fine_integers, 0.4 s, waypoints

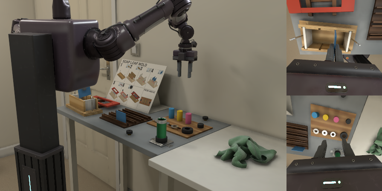R 542 -318 272, 0 0 -100, 0 -100 0, 43. L 471 290 143, 12 -5 -99, -35 -94 0, 3. Base. Camera -869 -960 570, 82 51 -25, 53 -85 0
54185,-31788,27155,31414,22,-57,4259,47130,29006,14259,30604,-5558,1904,270,0,0,0

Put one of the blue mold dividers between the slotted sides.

54200,-31813,27133,31409,23,-61,4259,46896,28964,13428,30629,-5503,1696,0,5,-9,-1
